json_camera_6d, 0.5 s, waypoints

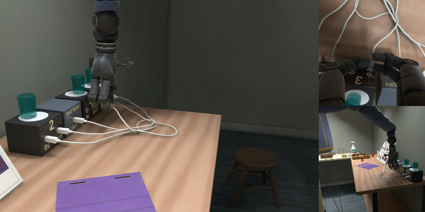R -171 5 949, -7 94 33, -17 32 -93, 4, tips 0 -15 159, 15 10 159, -15 13 160. Camera 365, 2 -95 -31
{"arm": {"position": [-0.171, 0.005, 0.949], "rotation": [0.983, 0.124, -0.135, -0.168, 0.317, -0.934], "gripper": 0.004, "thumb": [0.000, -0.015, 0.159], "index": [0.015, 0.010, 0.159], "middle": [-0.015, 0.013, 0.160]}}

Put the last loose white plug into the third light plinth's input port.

{"arm": {"position": [-0.175, 0.019, 0.956], "rotation": [0.980, 0.135, -0.149, -0.185, 0.318, -0.930], "gripper": 0.000, "thumb": [0.000, 0.006, 0.144], "index": [0.015, -0.005, 0.150], "middle": [-0.015, -0.006, 0.150]}}
